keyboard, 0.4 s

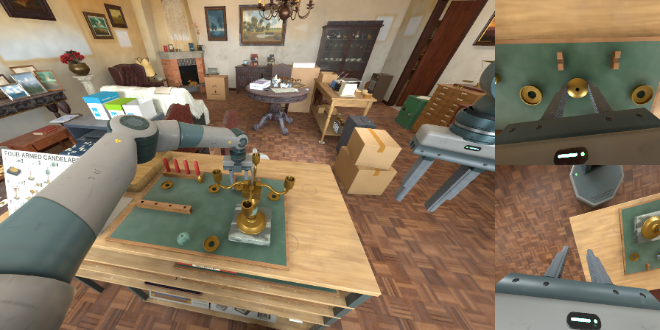R 391 297 258, 0 100 0, -85 0 52, 46. L -40 566 578, 0 100 1, 100 0 -2, 50. Base. Camera 1445, 0 60 80, 100 0 0

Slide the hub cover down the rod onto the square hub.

L> a3 r41 s10 e3 x10
